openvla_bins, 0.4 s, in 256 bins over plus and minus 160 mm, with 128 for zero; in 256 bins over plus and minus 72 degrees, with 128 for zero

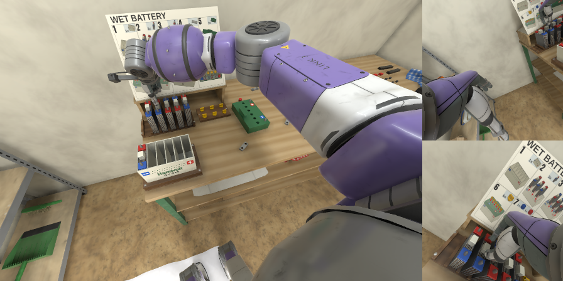R -225 -166 582, 0 59 80, -30 -77 57, 12, tips 15 28 125, 15 66 125, 6 44 75, -10 40 66. L -481 175 214, 0 60 80, 46 71 -53, 96, tips 15 12 123, 21 -106 124, 4 -106 125, -13 -107 122. Base. Head -27 53. Camera 1372, 0 -60 -80

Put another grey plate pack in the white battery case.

127 139 143 128 128 128 31 128 128 128 128 128 128 128 128 128 128 128 128 128 128 128 128 128 128 255 128 128 128 128 128 128 128 128 128 128 128 128 128 128 128 128 128
